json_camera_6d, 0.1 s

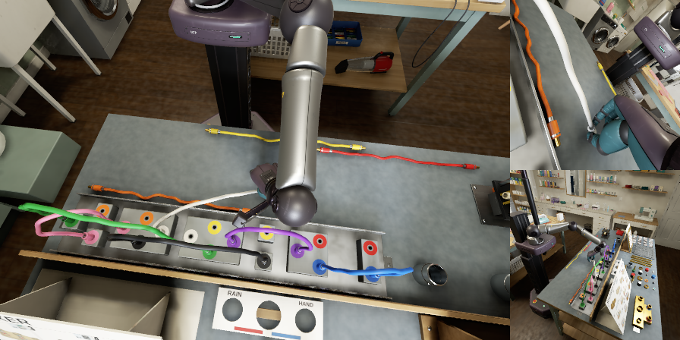R 21 55 649, 6 38 92, -44 -82 37, 1, tips 14 35 123, 16 59 125, 6 44 66, -9 40 58, -21 39 53. Base. Camera 1506, 1 -42 -91
{"arm": {"position": [0.021, 0.055, 0.649], "rotation": [-0.898, 0.425, -0.113, -0.435, -0.821, 0.370], "gripper": 0.001, "thumb": [0.014, 0.035, 0.123], "index": [0.016, 0.059, 0.125], "middle": [0.006, 0.044, 0.066], "ring": [-0.009, 0.040, 0.058], "little": [-0.021, 0.039, 0.053]}, "base": [0.000, 0.000, 0.000]}

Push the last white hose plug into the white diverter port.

{"arm": {"position": [0.021, 0.055, 0.648], "rotation": [-0.898, 0.425, -0.113, -0.435, -0.821, 0.370], "gripper": 0.000, "thumb": [0.019, 0.063, 0.111], "index": [0.021, 0.032, 0.111], "middle": [0.006, 0.044, 0.064], "ring": [-0.010, 0.041, 0.057], "little": [-0.021, 0.040, 0.052]}, "base": [0.000, 0.000, 0.000]}
